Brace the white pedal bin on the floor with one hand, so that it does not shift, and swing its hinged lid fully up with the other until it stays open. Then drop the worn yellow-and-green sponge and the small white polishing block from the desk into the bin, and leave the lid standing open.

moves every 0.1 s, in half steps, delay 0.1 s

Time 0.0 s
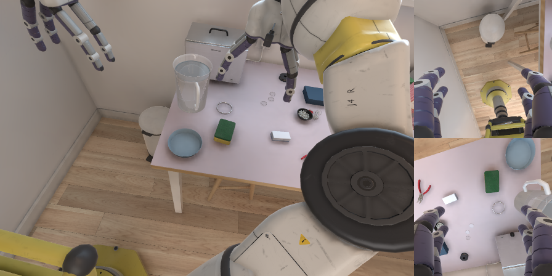C554 R548597381500600500407500536202t529383735i529616735m471616735r471384735e550550269 L393597403500600500593500464202t529617735i529383735m471383735r471617735e305541330

hold
Lt500488505i500506503m500506503r500493503
Lt500441516i500530511m500530511r500478509
Lt500391511i500564516m500564516r500428516
Lt500360483i500583511m500579512r500413512
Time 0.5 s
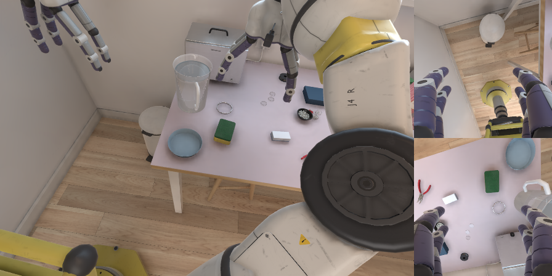C554 R548597381500600500407500536202t529383735i529616735m471616735r471384735e550550269 L393597403500600500593500464118t529556751i529412746m471412745r471591745e305541330

Lt500383462i500572503m500570504r500421503
Lt500436468i500541499m500542499r500458498
Li500513500m500512499r500488499
Lt498475483i500526497m500499499r500500499
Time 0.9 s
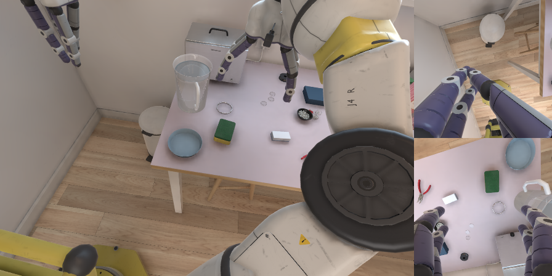C554 R548597381500600500407500536202t529383735i529616735m471616735r471384735e550550269 L393597403500600500593500464000t529469733i529451753m471479750r471517749e305541330

Lt492490491i500538484m500514486r500494486
Lt480515501i500539458m500512459r500492459
Lt476530501i500529430m500508434r500502434
Lt478531502i500527434m500493439r500507443
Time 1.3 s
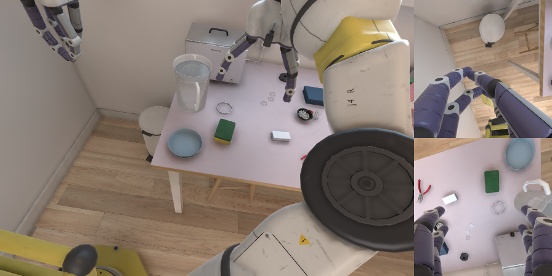C554 R548597381500600500407500536202t529383735i529616735m471616735r471384735e550550269 L393597403500600500593500464000t510482733i529476719m471490711r471511710e305541330

Lt491520500i500508458m500494468r500505468
Lt496508500i500494492m500495492r500504493
Li500496495m500497495r500503494
Rt500501500i500499500m500499500r500501500 Lt499499500
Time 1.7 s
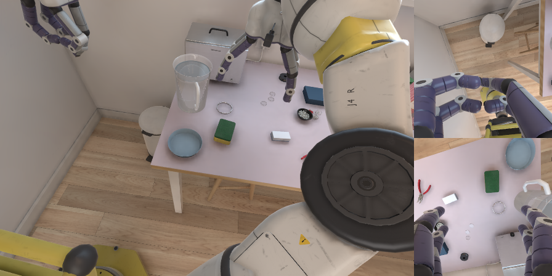C554 R548597381500600500407500536202t529383735i529616735m471616735r471384735e550550269 L393597403500600500593500464000t501502733i529481678m471484678r471517677e305541330

R496500488501500504500t500503501i500496501m500496501r500504501 L503504500i500500496
R489498471503500510500t500509503i500487504m500487504r500513504e544518472 L504510502500504503500t500498500e503512510
R483496448504500517500t500504501i500495502m500495502r500505502e565526449 L508514501500506503500t500498500i500501499e504518519
R480496433505498524500t500507502i500489503m500489503r500511503e577532433 L510518503500506503500e504520519
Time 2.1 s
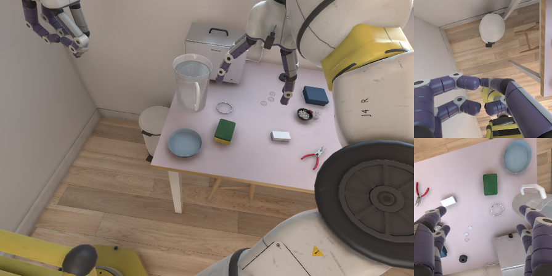C554 R546597375495600502407494536192t529390737i529608737m471608737r471392737e557553263 L394599404499600500592501462000t500500733i529481674m471482673r471518673e305543332

R472494422505498531500t500498499i500502499m500502499r500498499e588550427 L508518501500506503500t500501501e509516516
R469496414505498535500t500495498i500507497m500507497r500493497e590558424 L511520502498506504500t500501501i500501499e513512511
R468500407505498538500e585558415 L512526504498508504500
R463498403503498542500 L512528504499510506500t500500501
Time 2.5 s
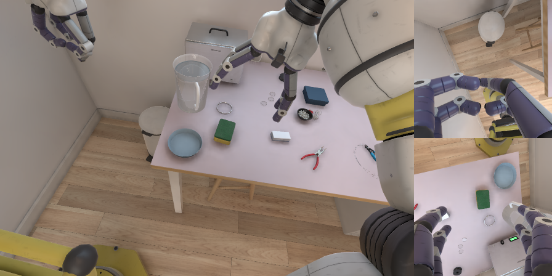C554 R538596357474596508410473534200t529386735i529612735m471612735r471388735e575563244 L396604404497600499590503457000t500500734i529482673m471482673r471518673e307546335

R461500403503498542500 L512528504499510506500
R459508404501496543500 L516534506499510506500
R456514406498496543500e569604434 L516538506499512506500
R453518406498496543500e567624443 L518538504500514507500
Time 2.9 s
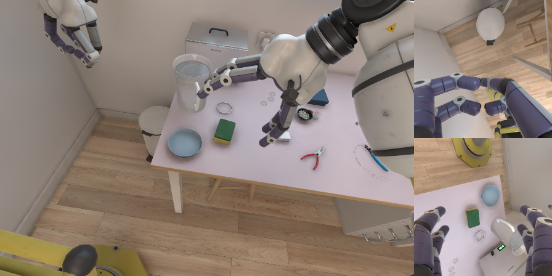C554 R527597337450586511420449532202t529386735i529614735m471614735r471386735e590581226 L399611405493600499586506450000t500500735i529482673m471482673r471518673e311549338

R450524408498496543500e558624439 L518540504500512507500
R447528412497494544500e545616436 L516542506499512506500
R444532417495494545500e535612436 L516542506501514504500
R442540418494494543500 L516542506501514504500
